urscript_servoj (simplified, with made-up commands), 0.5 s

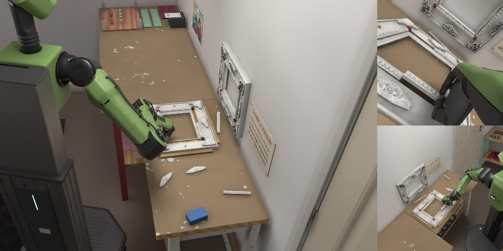R joints -32 48 127 -89 97, 287 -429 35, 1 -2 -100, 37 -93 2, 3, tips 19 34 106, 19 59 108, 6 45 63, -10 43 56. Torso joints 726. Base. Camera -962 -680 1171, 76 9 -64, 14 -99 3
servoj([-0.5624, 0.8341, 2.2124, -1.5613, 1.6847])
rq_move(247)
set_thumb([0.019, 0.034, 0.106])
set_index([0.019, 0.059, 0.108])
set_middle([0.006, 0.045, 0.063])
set_ring([-0.010, 0.043, 0.056])
set_torso([0.726])
set_base([0.000, 0.000, 0.0000])

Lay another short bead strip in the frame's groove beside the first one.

servoj([-0.6066, 0.8558, 2.1897, -1.4542, 1.7668])
rq_move(255)
set_thumb([0.020, 0.039, 0.104])
set_index([0.020, 0.053, 0.105])
